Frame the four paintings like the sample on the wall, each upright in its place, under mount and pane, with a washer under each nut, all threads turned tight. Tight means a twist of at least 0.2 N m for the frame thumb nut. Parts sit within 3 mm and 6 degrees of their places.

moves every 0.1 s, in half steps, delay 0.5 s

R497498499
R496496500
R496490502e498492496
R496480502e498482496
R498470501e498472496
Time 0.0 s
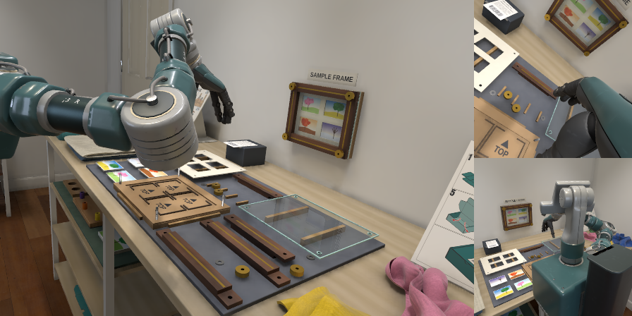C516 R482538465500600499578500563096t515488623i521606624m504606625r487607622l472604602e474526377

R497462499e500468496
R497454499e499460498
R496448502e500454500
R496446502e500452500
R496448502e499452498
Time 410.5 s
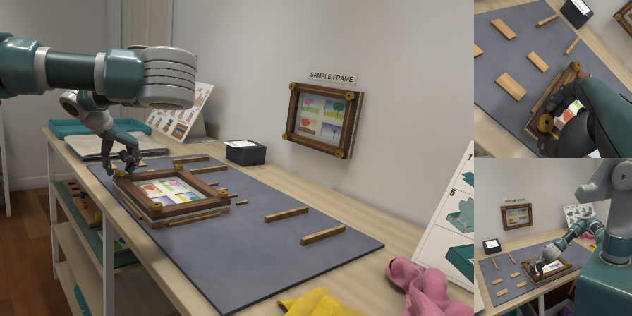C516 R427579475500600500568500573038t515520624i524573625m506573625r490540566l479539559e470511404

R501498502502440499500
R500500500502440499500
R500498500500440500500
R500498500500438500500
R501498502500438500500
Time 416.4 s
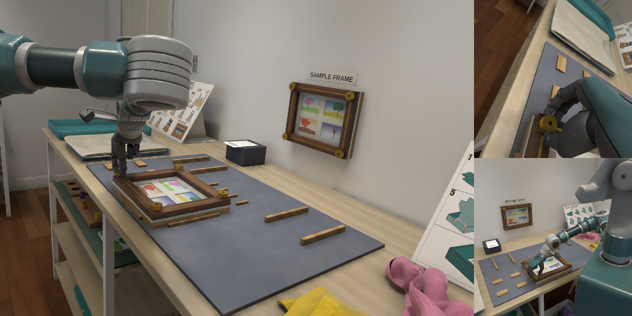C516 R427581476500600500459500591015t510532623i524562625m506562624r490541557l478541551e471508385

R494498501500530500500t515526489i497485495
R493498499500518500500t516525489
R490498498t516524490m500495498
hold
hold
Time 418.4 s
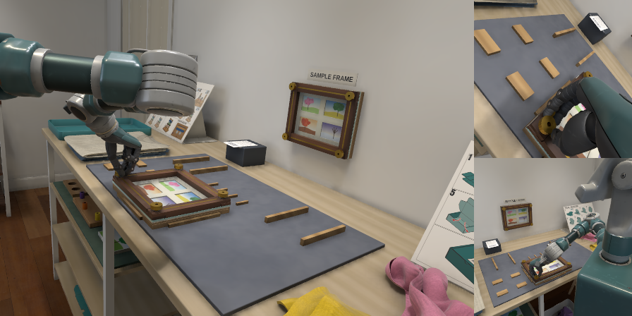C516 R427581476500600500556500583006t501539621i524561625m506558624r490543556l478541551e471512399

Rt511502501r500499503l501499503
Rm500498500r500499503l501499503
Rt510502500r500499503
R492500502498502501500m500498499r500499503l500499502
R492500502498514501500t510503500
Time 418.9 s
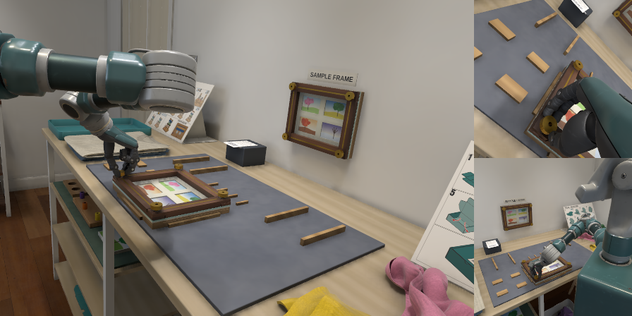C516 R427581476500600500571500571013t503534623i524563626m506562625r490542558l478541552e470512407

R493502499500528500500t504506499i500498499l500500501
R495502498500534500500t501511498i500497499m501494498
R495502498498536501500t499516495i499495498m500492497r500501498l500501498
R496500497498536501500t499520494i499493498m500490496r500500497l501501498
R496500497498538501500t501518494i499494498r500500497l501501498
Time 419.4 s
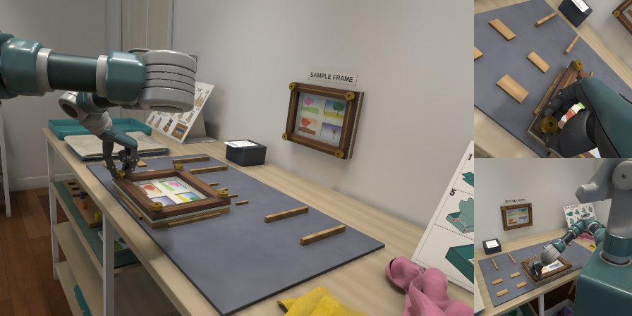C516 R426581476500600500572500570018t510530624i524563626m506563626r490540563l479540556e470512407

R496500497497538499500t502516495i499495499m500489496r500500497l500501498e489506536
R496500497498536501500t505510498i499498500m500492498l500500498
R496500497500536500500t505511498m499491497r500501497l500500498
R496500497500538500500l500501498e490500529
R497500499498538501500t506510498l500501498e486480535
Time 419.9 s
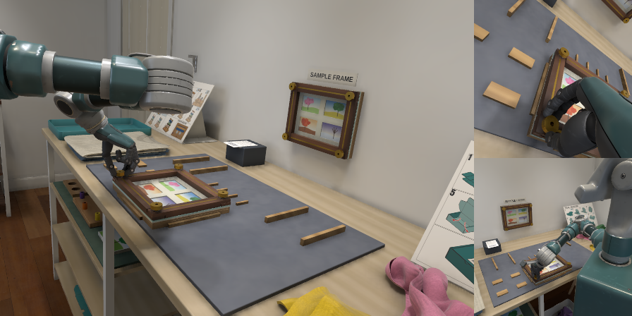C516 R426581477500600501589500545016t507533624i524562626m506565626r490541561l479540555e468515415

R496500500498534501500t507507499m500492497r499501499e490476529
R496498500500522500500t507505499i499497499m500494498
Rt508504500i499497499r500500501l501499501
Rt508503500i499498499m500495498r500500503l501499503
Rt508503500r500499504l501499503
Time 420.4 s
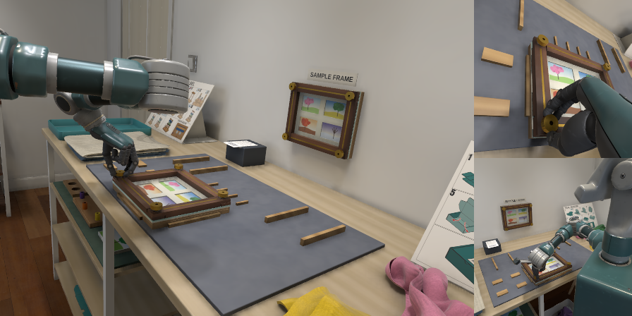C516 R426581476500600501599500513015t505534623i525563626m506565626r490542557l478542552e465516424

Rt505505499i499497499l500499503
Rt502508498i499496499m500492497
Rt501507498i499497499m500494498l500500499
Rt500502500i500499500m500498500r500500499l500500499
Rt500499500i500501500m500501500
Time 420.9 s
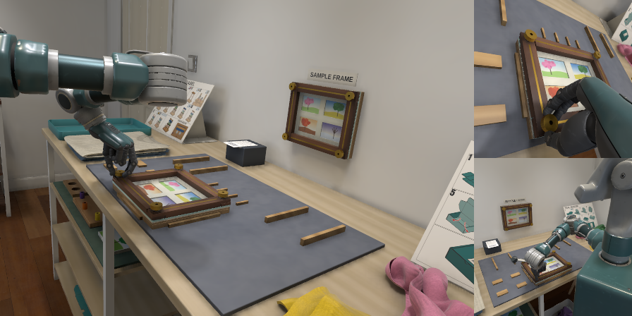C516 R426581476500600500600500500017t510532624i525564626m507565626r490542559l479541553e463513428

Rt500498500i500502500m500501500
Rt500498500i500502500m500502500
Rt500497500i500502500m500502500
Rt501493500i499505499m500505499r500500501l501500501
Rt503490500i499508499m500509499r500500502l501499502
Rt504492500i499506500m500506499r500499504l501499503
Ri499503500m499501500r500499504
Rt502499500i499500500l500500502
Rm500498500r500500502l500500502
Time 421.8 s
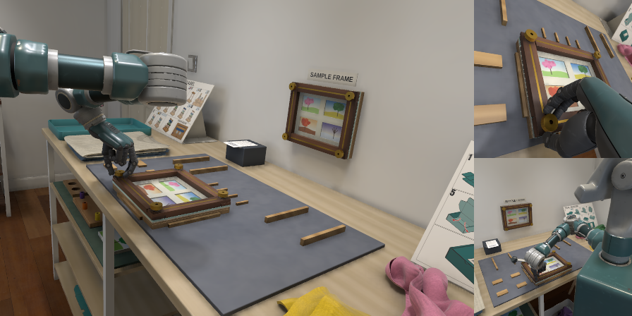C516 R426581476500600500600500500024t510529624i525567626m507569627r490541560l478540554e463513428

hold
Rr500500501
Rl500500501
hold
hold
hold
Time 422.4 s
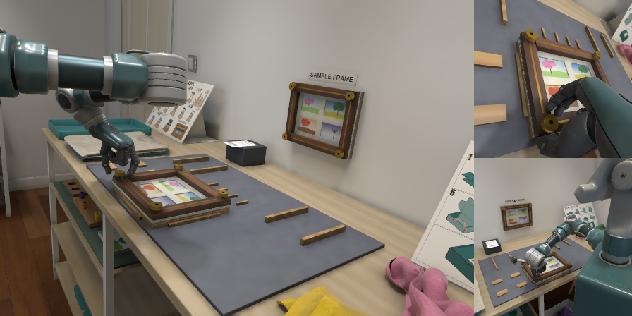C516 R426581476500600500600500500038t515520624i523574626m506574626r490540565l479539558e463513428

R498496501
R498482501
R497468499500498500500
R497466499499482498500e503448492
R497474499499464498500e509444478
R500484500500448500500
R499496498500440500500
R499500498500436500500
R497500499499436498500
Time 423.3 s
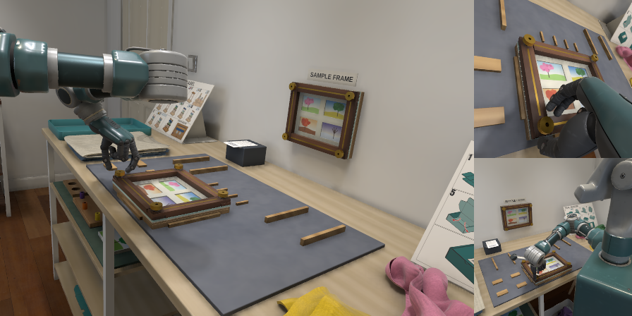C516 R426577476500600500600500502038t515520624i523574626m507573626r490540566l478539560e463512428

R498498501500436500500
R500498500500436500500
R500498500500436500500
R500500500502436499500
R500500500502436499500
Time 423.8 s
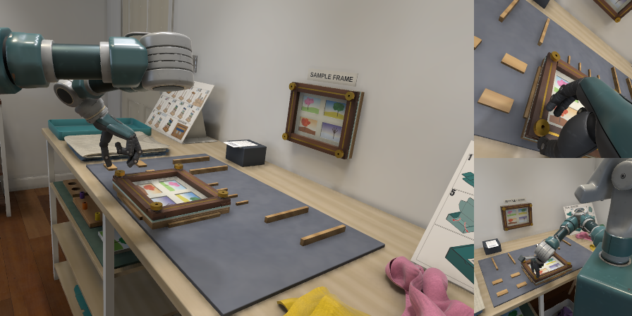C516 R426575477500600500587500549038t515520624i523574626m507573626r490540566l478539560e467504418

R500498500500436500500
R498498501500436500500e499498441
R498500501500436500500
R500498500500436500500
R499498498500434500500
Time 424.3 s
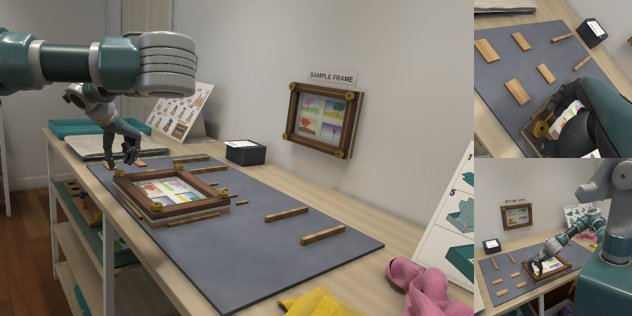C516 R427575477500600500547500588038t515520624i523574626m507573626r490540566l478539560e471505399

R497500499500434500500
R498500501502436499500e498488501
R499498503502436499500
R498498501500436500500
R497500499500446500500
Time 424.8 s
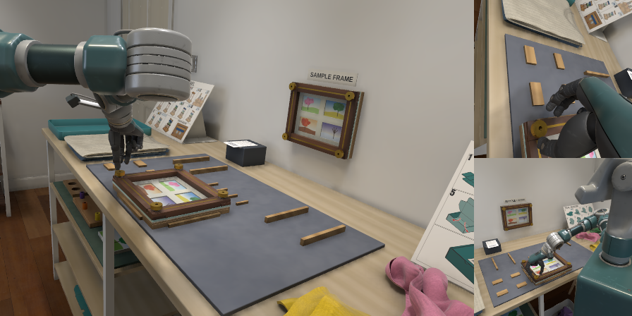C516 R427575477500600499492501600038t515520624i523574626m507573626r490540566l478539560e470505386

R497498499500458500500
R496498497500476500500
hold
hold
hold
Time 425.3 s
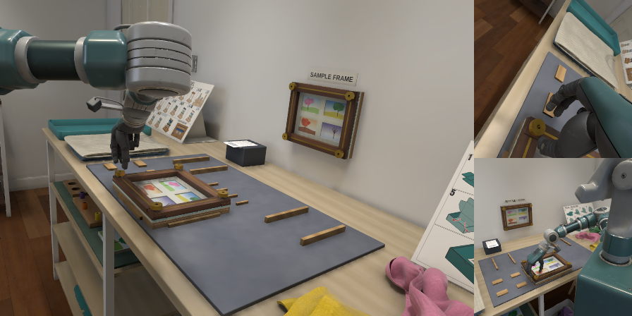C516 R427575477500600500440500580038t515520624i523574626m507573626r490540566l478539560e470503386

R496514495t500501500i500498500m500499500
R495528494
R495534494i500499500
R496528497
R497516499
R497506499
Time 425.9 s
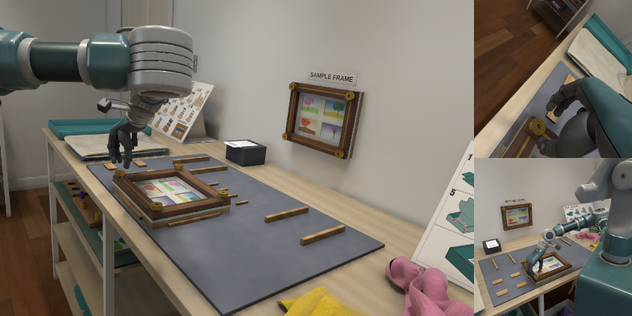C516 R427575477500600500430500571038t515520624i523574626m507573626r490540566l478539560e471504388

hold
hold
Rt500506500i500494500m500494500
Rt500511500i500488500m500488500
Rt501506499i500497499m500497499
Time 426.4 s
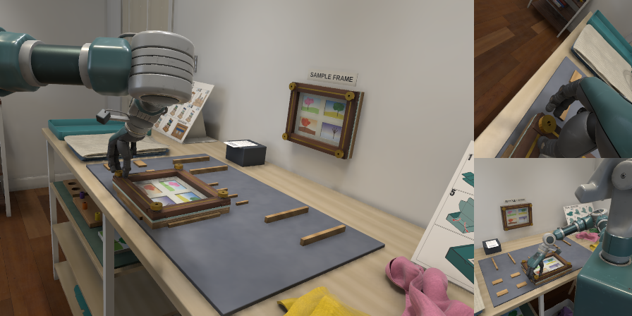C516 R427581476500600500430500571036t515521624i523572626m507572626r490540566l478539560e471506389

Rt502520494i499490497m499490496r500501498l501500498
Rt504533486i498483494m499485493r500500497
Rt505541479i497478492m499480491r500500497l501500497
Rm499484492r500500497
Rt505540479i496477491m499483492r500500497l501500497
Rr500500497
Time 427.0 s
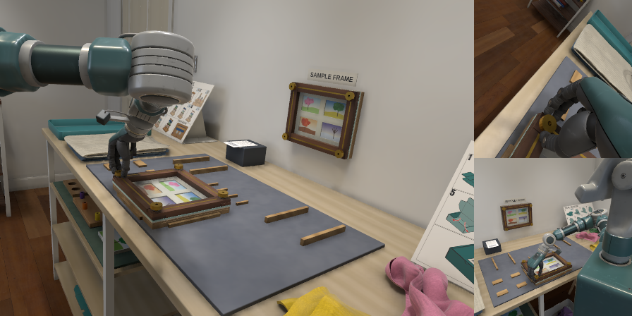C516 R427582476500600500430500571021t515529624i524565625m507565625r490540566l478539560e471506389

Rt506538481i498478492m499484493r500500497l500500498
R496498500t505534484i499481493m499486494r500501497l500500498
R496498500499506498500t504531487i499483494m500489495l500501498
R496498500499520498500t503527489i498485495m501491496r500501498l500501498
R496500497500532500500t503525490i498486495m500492496
